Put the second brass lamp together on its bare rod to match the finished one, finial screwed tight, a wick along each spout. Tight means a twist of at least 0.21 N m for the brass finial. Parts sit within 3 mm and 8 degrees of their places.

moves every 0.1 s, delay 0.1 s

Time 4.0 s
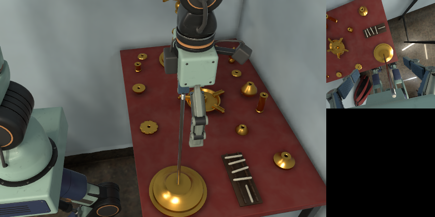C546 R513618363500600500511500401138e429522359

hold
R500498500
R500493500e500493500
R500486500e500485500
R500481500e500480500
R500476500e499479500
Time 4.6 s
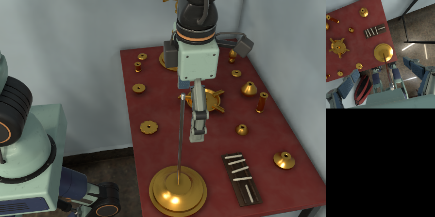C546 R513611363500600500511500401138e429517359

R500474500e499479500
R500477500e499479500
R500480500e500479500
R500479500e500479500
R500480500e500480500
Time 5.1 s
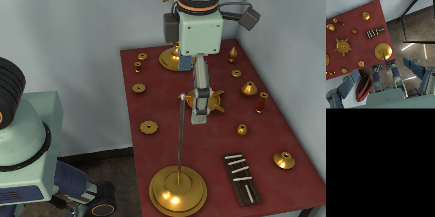C546 R513598363500600500511500401138e429505359

R500479500e500480500
R500480500e500480500
R500480500e500480500
R500482500e501480500
R500481500e501480500
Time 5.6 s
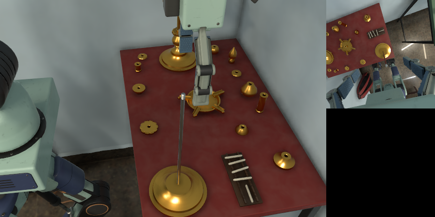C546 R513589363500600500511500401138e429494359

R500482500e501479500
R500486500e502480500
hold
hold
hold
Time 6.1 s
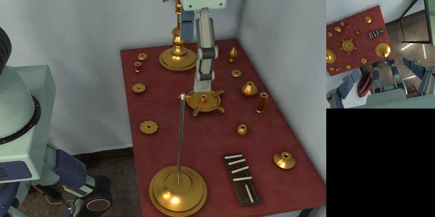C546 R513583363500600500511500401138e430487359

hold
hold
R500499500
B501502500
B503507501
B506514503
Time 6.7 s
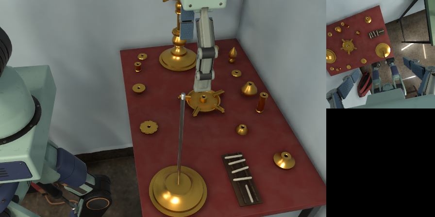C546 R514583365500600500511500401138e430487360

B509520504
B512525505
B513529505
B514532506
B515534507
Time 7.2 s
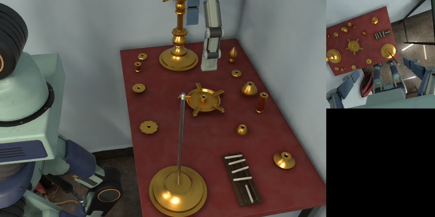C546 R519583383500600500513500401138e434487375

B516535507
B516535506
B515533506
B514530506
B512528506
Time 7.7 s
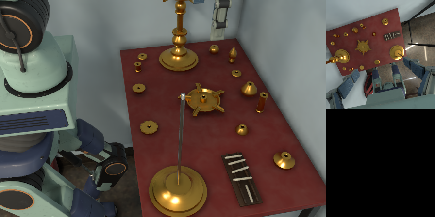C546 R524583404500600500516500401138e440487395

B510523504
B508518503
B506512502
B503506501
hold
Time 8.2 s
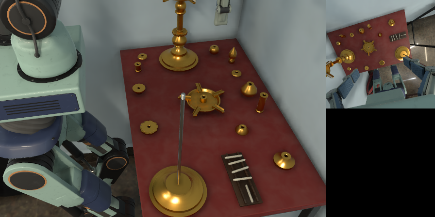C546 R527583413500600500517500401138e443487404

hold
hold
hold
R509513493501495497460
R519527486501491495460
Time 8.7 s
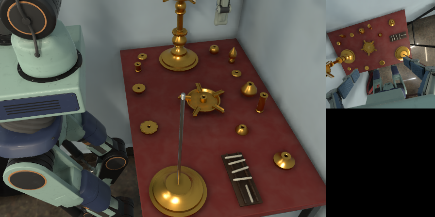C546 R528585411502600500520500402138e443487404

R526536481502489494460
R529540480502489494460
R530541479502489493462
R530540480502489493500
R530541481503489492500
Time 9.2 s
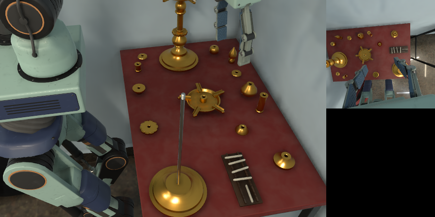C546 R543606401512599506539501408082e460491402

R531542482503489491500
R530541483504490492500
R530541483504491492500
R530543482504492492500
R529543482504493492500
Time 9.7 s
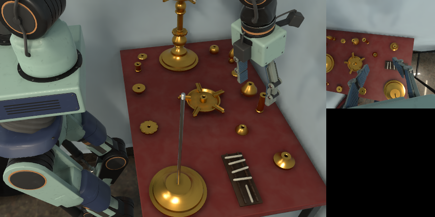C546 R559629391523596516555501417082e481501391

R528542482504493493500
R528542482505493493500
R528543482505494493500
R528544482505494493500
R527543485505493493500
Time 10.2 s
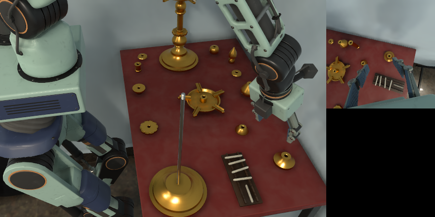C546 R575655381531591529567501426082e496522368

R524540488505494493500
R518532493504496495500
R511523497503497496500
R505511500
hold
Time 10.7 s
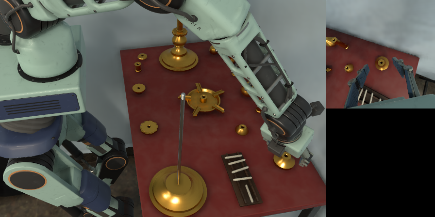C546 R582668378534587536571501430082e500540355

R501499501500500499500
hold
R501502501
R505511505
R509521509
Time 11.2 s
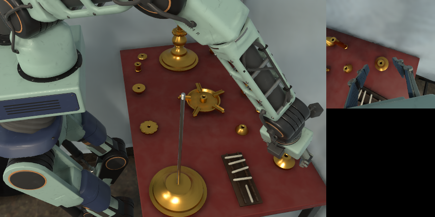C546 R584671379535587536572500430082e501542355

R507524507
R502519503
R500510500
hold
R500500500
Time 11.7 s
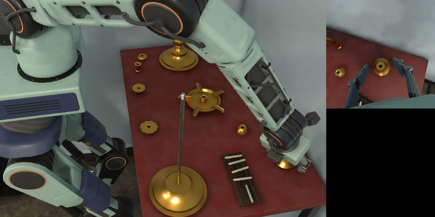C546 R585678381535587536571500430082e504549355

hold
R500500500500500500460
hold
hold
hold
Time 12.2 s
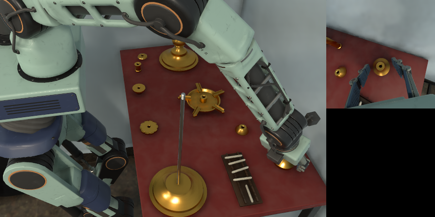C546 R585678381535587536571500430058e504549355

hold
hold
hold
hold
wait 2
R496483498
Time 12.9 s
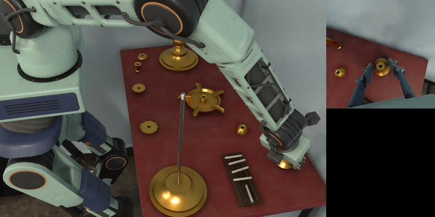C546 R585678381535587536571500430053e504549355

R491465497499501501500
R486453495
R481453494499501502500
R478452492499502502500
R476452492499502502500
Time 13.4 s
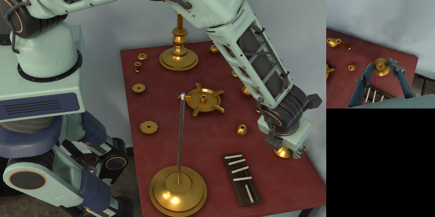C546 R576655378535588533570500428053e494528358

R475453492
R473455492500502502500
R472455491499502502500e469463518
R472456491499502502500e468466520
R471457491e466470519
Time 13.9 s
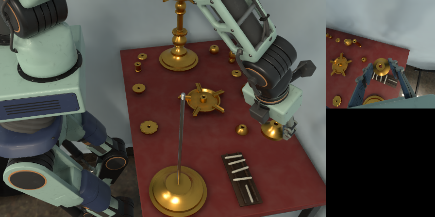C546 R562631373534589529567499426053e477507366

R469459491500502501500
R468459491500502501500
R467459490500502501500
R466462490
R465463490501501500500
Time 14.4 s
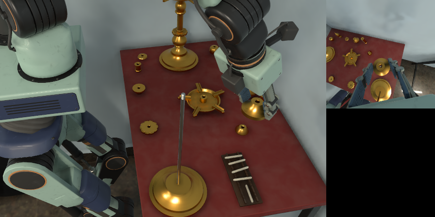C546 R544609368534590528564499423053e457493379

R463464489502501499500
R462465488502501499500
R462467487503500499500
R461468488503499498500
R460470487
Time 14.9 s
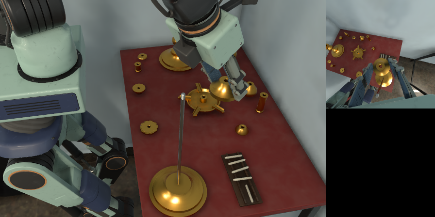C546 R523591362538588530563500422053e441487394

R463473487501499499500
R473481490
R483488493501500500500
R491494497501500500500
R495497498
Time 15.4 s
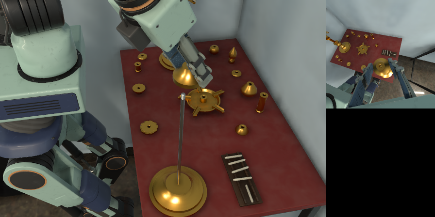C546 R510582358539587531563500423053e436487402

R498498499
hold
hold
hold
R499515499
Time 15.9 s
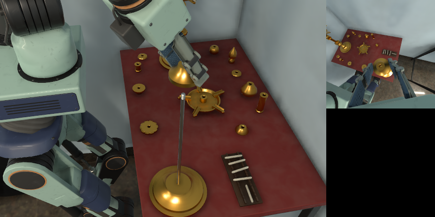C546 R510581358539587532563500423053e436487402

R499529499
R499530499
R499524500
R499532500
R500545500
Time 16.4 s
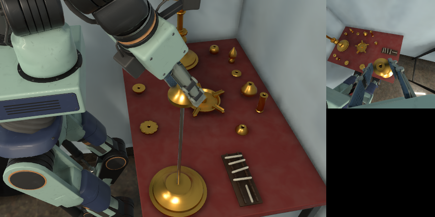C546 R509600357539587532564500423053e439487394

R501551500
R500553500
R500553500e517513458
R500555500
R500554499
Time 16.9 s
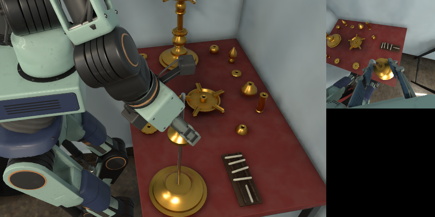C546 R510630357539586532564500423053e449494371

R500553500
R500555500
R500554500
R500552500
R499547500e497544453
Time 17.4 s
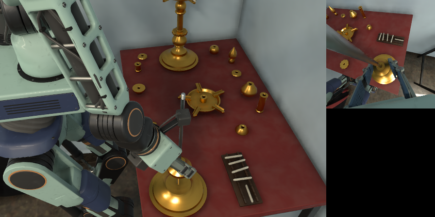C546 R510659358539586532564500423053e455513343

R499537500e491538462
R499524500500500500521e489528474
R499510500e492514488
R500503499e496505496
R500500499e499500500
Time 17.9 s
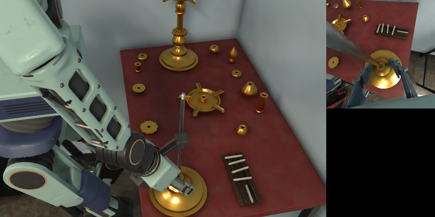C546 R509668357539586532564500423074e451526331

Re500499501
hold
hold
hold
R494483494500498500500
R489465488500495500500
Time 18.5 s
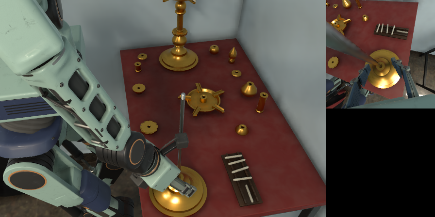C546 R509666357539586533564500423074e451523333

R489452489500494500500
R493448493501493500500
R496446495501492500500
R499444497501492500500
R502443500501492500500
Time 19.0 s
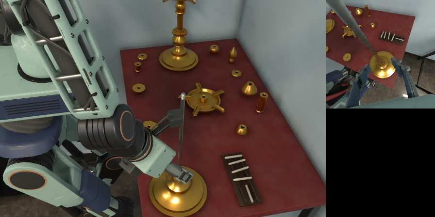C546 R505637352535586537574499432074e450501358

R503444503501492500500
R506445506501491500500
R509446511501491500500
R515453519501491500500
R520460528500491500488
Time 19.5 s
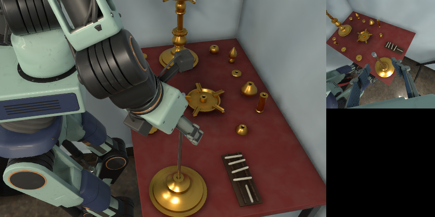C546 R509609357529586542583499444074e446491378

R525474538500492501500
R528489544499493502500
R528503546498494501500
R527511546498495501500
R526516546498496501500
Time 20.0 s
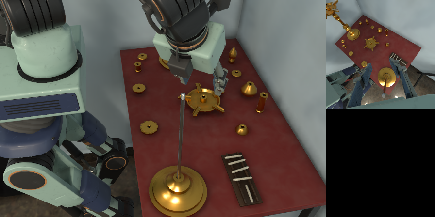C546 R524604380520588542590500455062e449490386

R526518545498496501500
R525518546498496500500
R525517547499496500500
R524515547499495499500
R523515548500494499500
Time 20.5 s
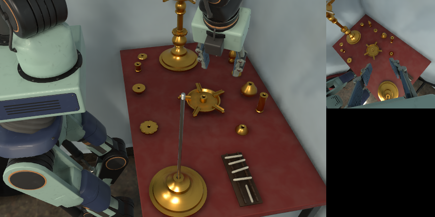C546 R538614406515590541593501463062e461493385

R521517547501494499500
R520521547502495499500
R519525545502495499500
R517529543502496499500
R517533542502496498500
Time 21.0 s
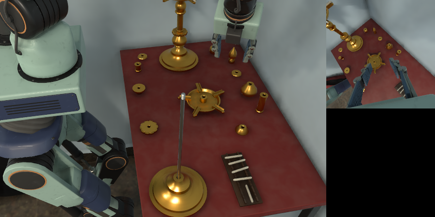C546 R549626431511589544596501473062e480502384

R517534539501496498500
R516536539501497499500
R516537538501497499500
R516538537501497499500
R516538536501498499500
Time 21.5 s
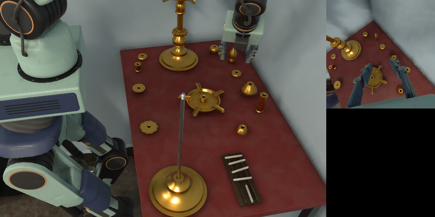C546 R557643450509588547598501480062e501518390

R515538536501498499500
R515538535501497499500
R515540534501497499500
R513539531501497499500
R509530523501498499500
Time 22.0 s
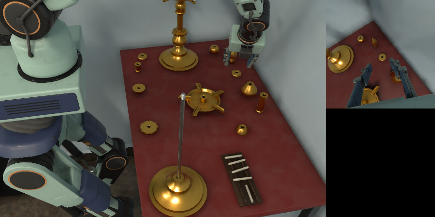C546 R566667472506587549599501486062e515540402

R506521514501498499500
R503510505
R501504501500500499500
hold
hold
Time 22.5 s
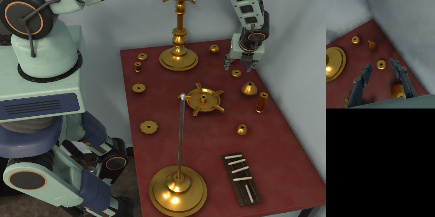C546 R567672475506587550599500488062e518546404

hold
hold
R501499499
hold
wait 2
R500507505
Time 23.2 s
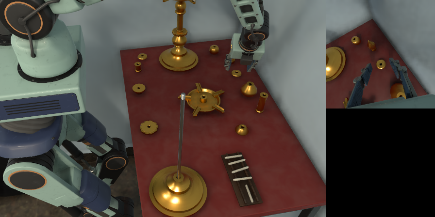C546 R568672475506587550599500488062e518545404

R499513509
R499515507
R500511502
R500506500
hold
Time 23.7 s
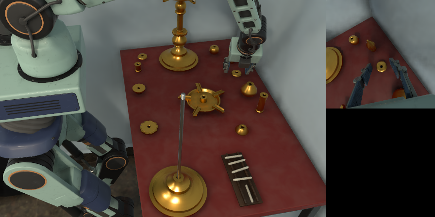C546 R568678478506587550599500488062e520550406

R500500500
hold
R500500500500500500490
R500500500500500500460
hold
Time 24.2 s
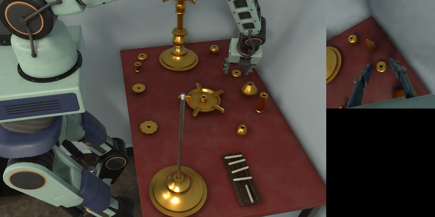C546 R567678478506587550599500488050e520550406

hold
hold
hold
hold
hold
R498484493500502500500
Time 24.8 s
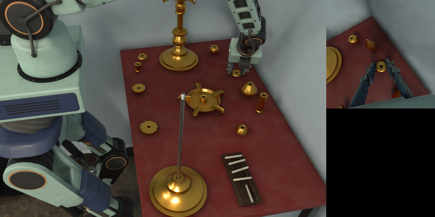C546 R567678478506587550599500488036e520550406

R495466486500504500500
R492456478499504500500
R489456472499504501500
R487459468499505501500
R486460465499505501500
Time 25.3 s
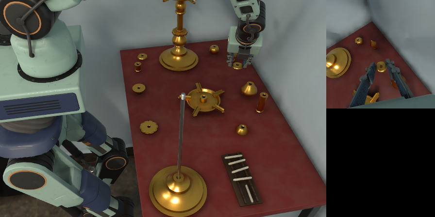C546 R563659467510587548598499480036e509529397

R485462465499505501500e470461485
R485463464499506502500e468462486
R485464463499507502500e466465486
R485465462499507501500
R484465461499508501500
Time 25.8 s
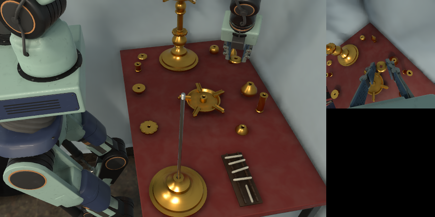C546 R555639447515588545595500468036e491509388

R484466461499509501500
R483466460499510501500
R483467459499510501500
R483468459499510501500
R483469460500509501500
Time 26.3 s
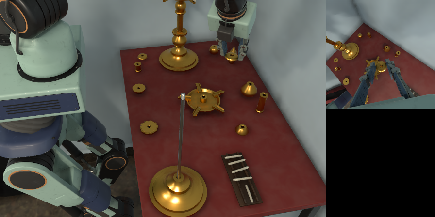C546 R545619423523589539587499450036e467494387

R482469461500509501500
R482469460500508500500
R481470460501507500500
R481470458501507500500
R480472458501506500500
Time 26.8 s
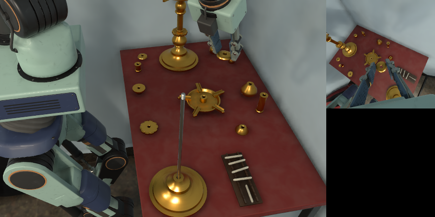C546 R534602401529589536578500437036e446488396

R479472457501506500500
R479475457501506500500
R478478456501505500500
R476481455501505500500
R475484454501505499500
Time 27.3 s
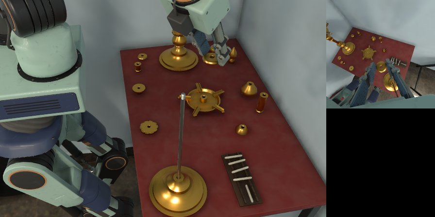C546 R522590377534588534570500429036e437487402

R475488455501505499500
R476492459501504500500
R482496468500504500500
R489499480500503500500
R494500489500502500500
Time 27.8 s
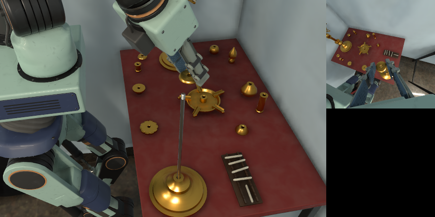C546 R511586359538587532565500424036e437487399

R497499494
R498499497500501500500
hold
R500500500
hold
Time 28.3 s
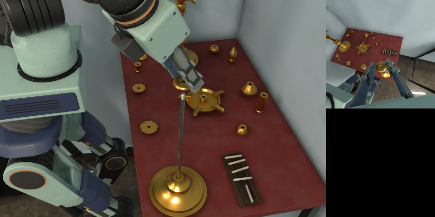C546 R510586357538587532564500423036e437487399

R501502500
R501510501
R500520501
R500526501
R500531500
R500541500
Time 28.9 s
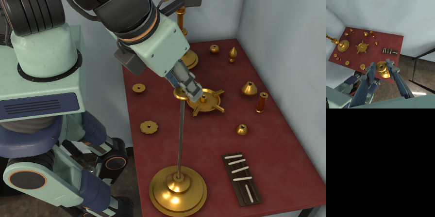C546 R510597358539586532564501423036e440487393

R501550500
R501554500
R501555500
R501554500e519517458
R501554500
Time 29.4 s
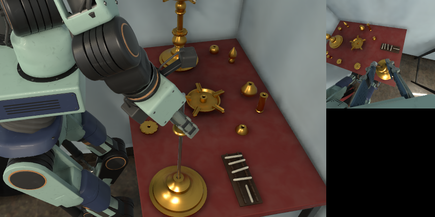C546 R510623358538586533564501423036e450493373

R501554500
R501554500
R501553499
R501547499
R500537500
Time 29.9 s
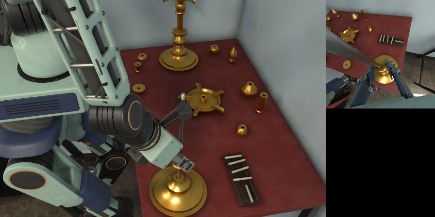C546 R510652358539586533564501423036e457511346

R500523500499500500517
R500511500
R500503500
hold
R500500500
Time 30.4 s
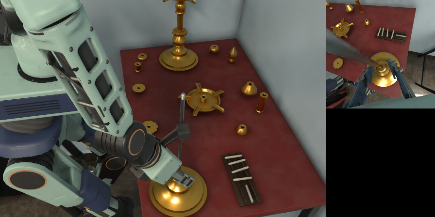C546 R510661358539586532564500423053e457517340

hold
hold
R495488487500495500500
R491475474500490500500
R495470469500486501500
R504472470500482501500
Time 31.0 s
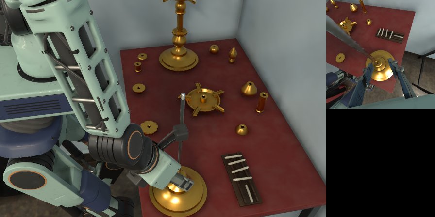C546 R508651347533587537575500434053e460511347

R514475474499481501500
R521479481499481501527
R532485493499481501500
R541491504499482501500
R544498518499486501500
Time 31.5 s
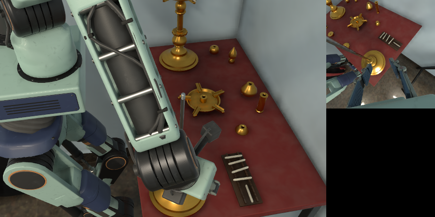C546 R524643342517588545593500464080e470513351

R544502529499490500500
R541505537499492500500
R538506540499494499500
R534506543500495499500
R530505545500495499500e522505519
